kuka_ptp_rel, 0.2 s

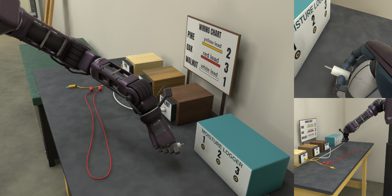R joints 46 32 128 89 -47 -45 40, 24 -643 52, 25 -41 -87, -96 -22 -18, 2, tips 14 28 89, 16 48 91, 6 37 53, -9 36 47, -18 35 42. Torso joints 775. Base. Camera -662 -492 586, 88 -8 -46, -9 -100 2

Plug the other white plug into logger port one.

PTP_REL {A1 -4.17, A2 3.65, A3 1.30, A4 -7.48, A5 1.04, A6 -0.30, A7 -1.15}
GRIP(0.0)
